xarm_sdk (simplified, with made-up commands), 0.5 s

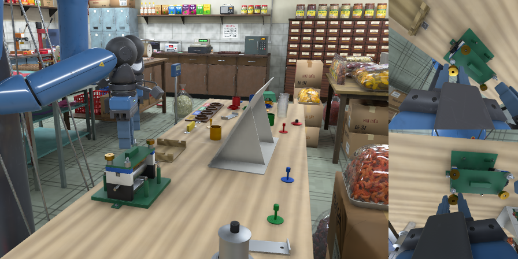R 291 -103 996, 1 0 -100, 1 100 0, 23. L 280 54 998, 0 0 -100, 28 -96 0, 23. Base. Camera 491 -929 1273, -3 96 -28, 100 3 1
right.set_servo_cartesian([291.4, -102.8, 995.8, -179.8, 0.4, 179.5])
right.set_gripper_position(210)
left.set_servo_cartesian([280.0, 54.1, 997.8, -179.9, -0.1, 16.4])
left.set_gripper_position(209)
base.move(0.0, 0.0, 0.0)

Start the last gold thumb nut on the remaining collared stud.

right.set_servo_cartesian([291.1, -102.1, 978.0, -179.8, -0.1, 179.5])
right.set_gripper_position(1)
left.set_servo_cartesian([279.4, 55.6, 978.4, -179.9, -0.2, 16.4])
left.set_gripper_position(0)
